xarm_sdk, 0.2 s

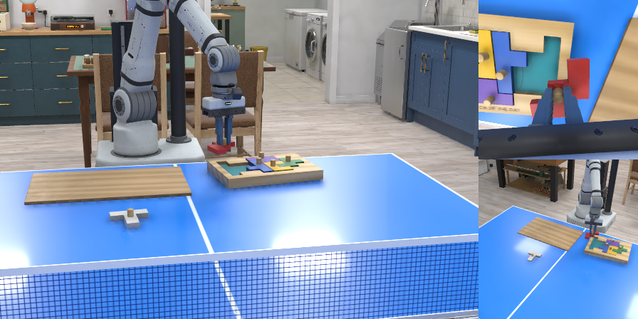R 437 236 132, 0 0 -100, 34 -94 0, 13. Camera 2318 -30 581, -95 16 -26, 16 99 0
arm.set_servo_cartesian([437.1, 236.1, 131.6, 180.0, 0.3, 20.1])
arm.set_gripper_position(104)

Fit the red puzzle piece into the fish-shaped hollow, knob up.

arm.set_servo_cartesian([451.2, 273.7, 111.2, 180.5, 0.5, 12.7])
arm.set_gripper_position(3)
